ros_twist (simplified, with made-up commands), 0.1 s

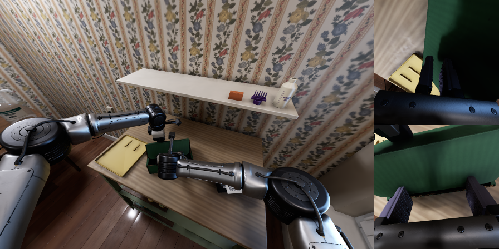R 554 185 138, 64 28 -71, 40 -92 0, 89. L 642 272 150, 14 7 -99, -90 -40 -16, 15. Base. Camera 242 22 634, 73 19 -65, 26 -97 0

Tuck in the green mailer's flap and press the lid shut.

right_twist: {linear: {x: 0.004, y: 0.000, z: -0.052}, angular: {x: -0.11, y: 0.31, z: 0.00}}
right_gripper: {position: 0.088}
left_twist: {linear: {x: -0.017, y: -0.011, z: -0.023}, angular: {x: 0.00, y: 0.00, z: 0.00}}
left_gripper: {position: 0.016}
cmd_vel: {linear: {x: 0.000, y: 0.000}, angular: {z: 0.00}}
